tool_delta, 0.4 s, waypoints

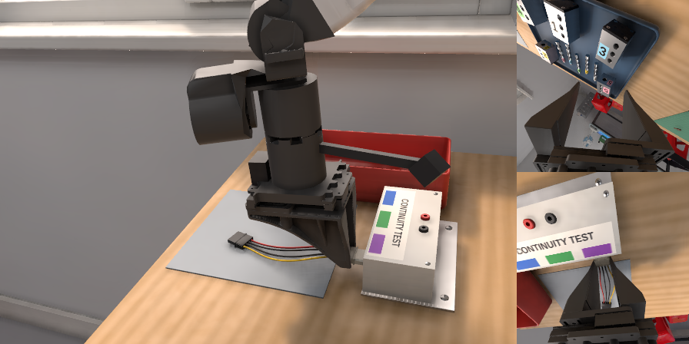R 70 325 427, 7 100 -2, -36 0 -93, 22. L -107 240 -62, -27 81 52, -36 42 -83, 75. Camera 354, -4 46 89, 100 8 0

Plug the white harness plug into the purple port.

R502500500500500500495
